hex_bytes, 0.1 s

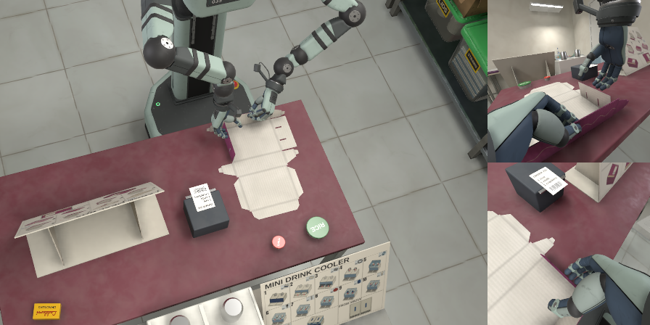R 154 1788 988, 65 76 -5, -73 61 -31, 48, tips 13 9 104, 18 70 105, 3 70 105, -10 70 102. L 222 1828 1072, -64 73 -24, -20 15 97, 0, tips 13 -30 103, 17 -38 104, 3 -38 103, -11 -38 102. Base. Camera 1876, 10 90 44, 99 -11 0

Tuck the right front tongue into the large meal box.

8058087C681D805812673800800800800800800800800800800800800805802802800800800FFF800800800800800800800800800800800800800800800
